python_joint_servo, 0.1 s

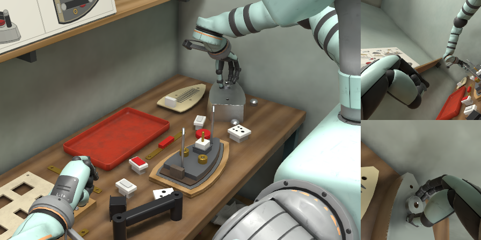R joints 104 70 -118 65 -124 95 -96, 576 -535 66, -6 0 -100, -12 -99 1, 38, tips 12 14 104, 20 64 105, 5 64 106. L joints 33 79 -35 125 13 24 47, 451 130 166, 34 -78 -53, -20 49 -85, 0, tips 18 -37 67, 15 -39 104, 5 -37 62. Torso joints 173. Base. Camera -43 596 650, 49 -72 -49, -82 -58 3
right.servo_j([1.818, 1.219, -2.058, 1.129, -2.160, 1.651, -1.669])
right.gripper.move(0.038)
right.move_thumb(0.012, 0.014, 0.104)
right.move_index(0.020, 0.064, 0.105)
right.move_middle(0.005, 0.064, 0.106)
left.servo_j([0.574, 1.383, -0.609, 2.184, 0.235, 0.412, 0.819])
left.gripper.move(0.000)
left.move_thumb(0.018, -0.037, 0.067)
left.move_index(0.015, -0.039, 0.104)
left.move_middle(0.005, -0.037, 0.062)
torso.move(0.173)
base.move(0.000, 0.000, 0.000)

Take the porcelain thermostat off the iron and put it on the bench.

right.servo_j([1.841, 1.229, -2.065, 1.137, -2.164, 1.668, -1.685])
right.gripper.move(0.054)
right.move_thumb(0.013, 0.006, 0.104)
right.move_index(0.020, 0.072, 0.105)
right.move_middle(0.006, 0.072, 0.106)
left.move_index(0.015, -0.039, 0.105)
left.move_middle(0.005, -0.036, 0.062)
